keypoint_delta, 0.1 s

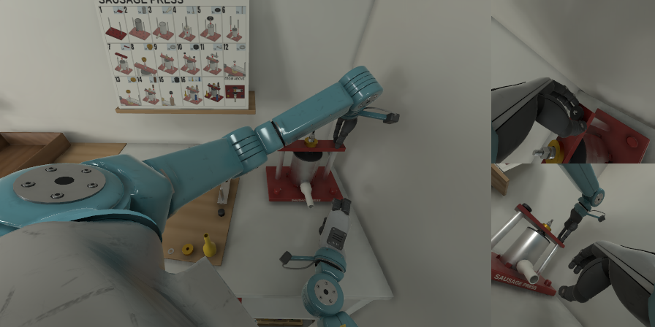R 239 468 312, 34 54 77, 37 -83 42, 40, tips 15 19 124, 21 74 125, 4 74 125. L 288 358 501, 0 100 0, -37 0 -93, 34, tips 15 -22 124, 24 -72 125, 6 -72 125. Base. Head 47 42. Camera 552, 0 67 74, 100 0 0

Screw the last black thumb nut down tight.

R500500500498504498502496502t500500500m500500500 L500500500504500523495500478t500488500i500511500m500512500 B500500500
